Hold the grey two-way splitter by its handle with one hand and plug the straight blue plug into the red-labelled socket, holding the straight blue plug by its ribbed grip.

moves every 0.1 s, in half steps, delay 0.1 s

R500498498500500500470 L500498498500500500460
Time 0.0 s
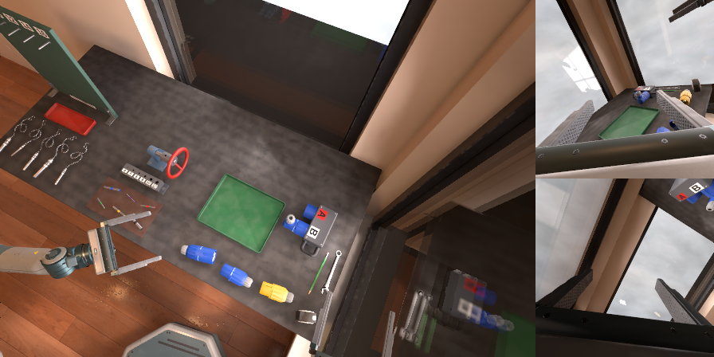C567 R558693258534507594410530531128e473636219 L419735305594507532530524408128e272744280

R506492507 L504500499496500501460
R513482522498502500500 L508502500490498502476
R526466546496504499500 L516506501480496504500
R537452570493506497500 L525510503471494506500
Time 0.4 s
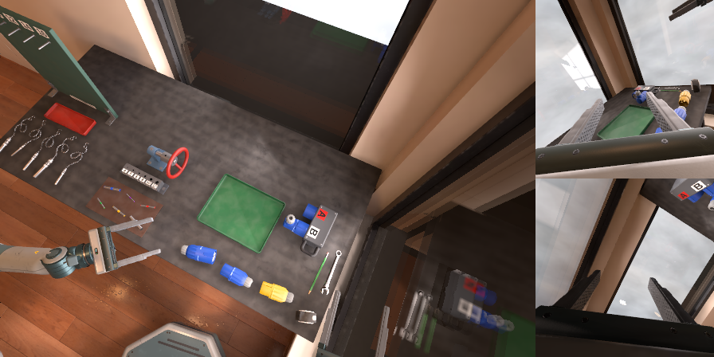C567 R559692260535508593410530531098e472636220 L420735305594509532530521407086e272743281

R541438590493508495500 L530514506463494510500
R543428601495510495500 L532516506457492511500
R542420606498512492500e453524542 L527516503456492513500
R538416607502514489500e459526541 L524518497456490513500
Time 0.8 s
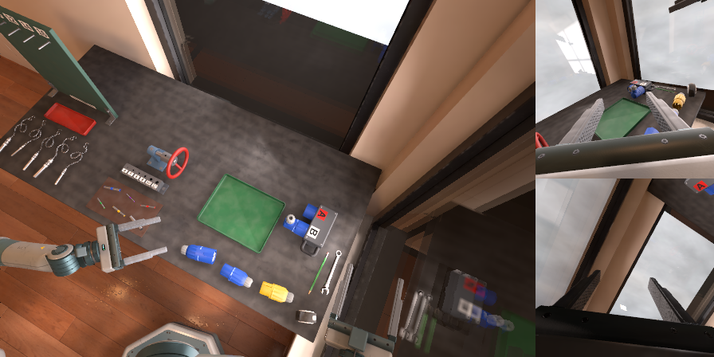C567 R566682276539511592412533533098e465639226 L425737307592520533533501406086e278740286

R536412605503514487500 L519516494456490513500
R534408605505514485500 L518514488456490513500
R533404603507516482500 L514512487458488515500
R531402602506516480500 L514510487458486515500
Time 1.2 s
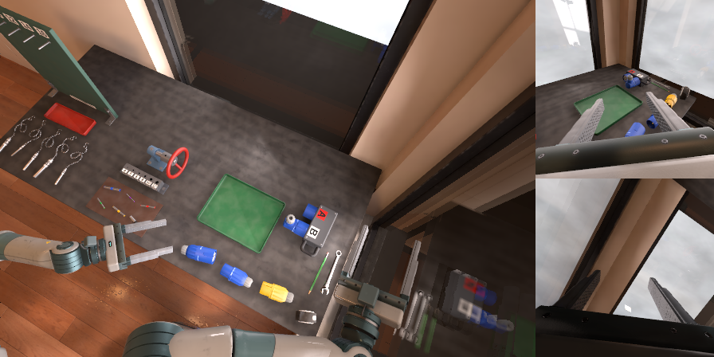C567 R572667294546507589417539540098e459643232 L428740306588535531539480410086e285734290

R530396598507516476500 L512510487458486515500
R529392594509516474500 L514512487458484515500
R530388588511518471500e508542541 L516512487458482515500
R531384583512520469500e518544539 L518512488460482516500
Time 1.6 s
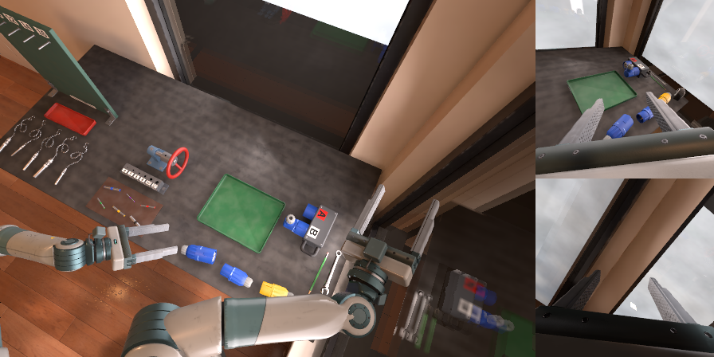C567 R578650311554497584427548549098e458649239 L430743304582550528549462422086e292728294

R532378577512522467500 L522514489460480516500
R532374569511524463500 L527516491462478516500
R528372560510526461500 L531520492462476516500
R524378550508528458500 L533522491465474517500
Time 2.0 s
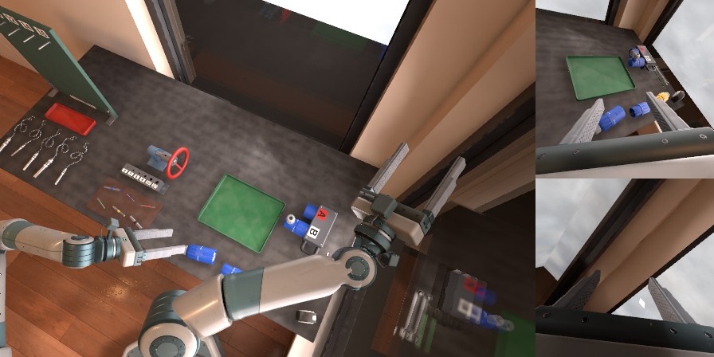C567 R583630325562481576444557560098e462655244 L434746303574563524562450439086e301723298

R520386539504528458500 L535524491465472517500
R514394530501528457500 L536524489467470517500
R508404521498528458500 L536524487468468515500
R502416518496528458500 L536526485470466514500
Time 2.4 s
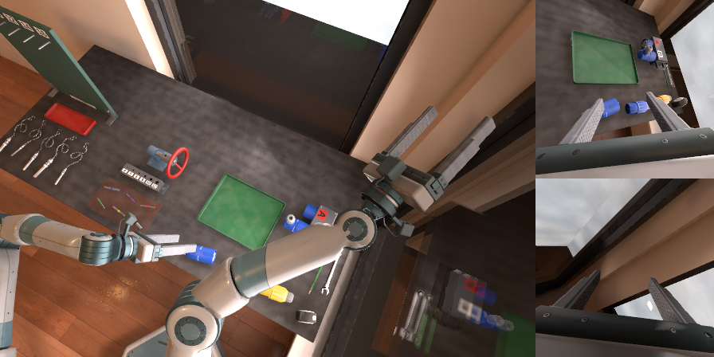C567 R587611332567465566469567568098e470664250 L440750302564574521575446461086e314719301

R497426513491526457500 L533526481472466512500
R492438512489526457500 L531524480473464509500
R489448508485526458500 L526524476473462508500
R487458507483526458500 L521522473473462506500
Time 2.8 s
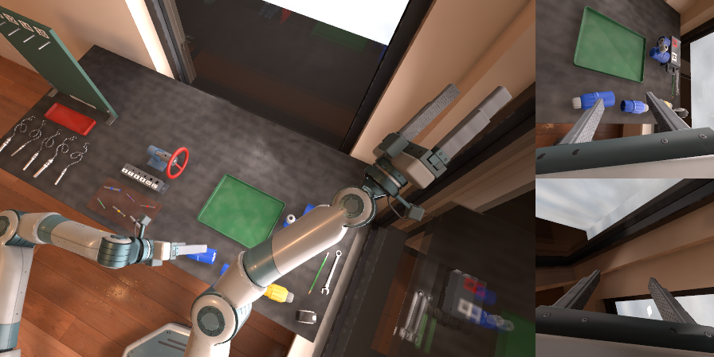C567 R587599335566452558496575567098e480672252 L446755299554582519584447487086e327717303

R489466504481524459500 L515522472472462502500
R489472504481522459500 L511520471473462499500
R491480504479522459500 L511522471473462497500
R492486502478520462500 L511522473473464497500
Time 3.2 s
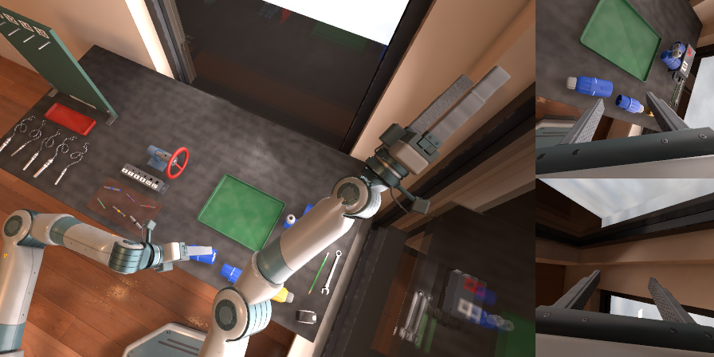C567 R585593336562443554523579557098e490678251 L449759295549585517584448515086e335718303

R494492501474520462500 L518524476471464498500
R496496501472518463500 L523528481472462502500
R498506502470516463500 L533534483475460505500
R500516502467514466500 L542538485477460509500
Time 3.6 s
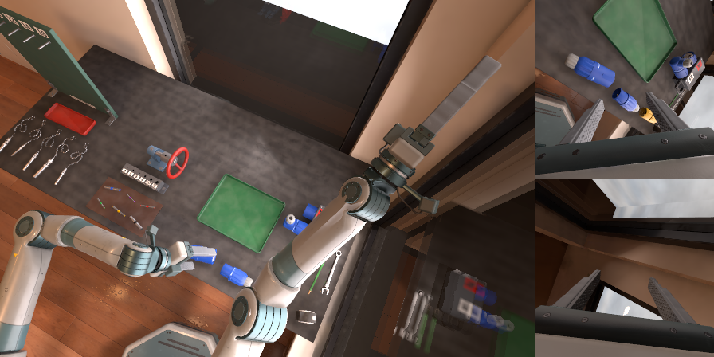C567 R585592338556439556546579540098e499682249 L452763291546588513578453542086e340721303

R504530507463512469500 L552544485480460514500
R500540512461508471500 L556546486485460517500
R500558518458504476500 L562548483490460520500
R498576523457502478500 L563548479494460522500
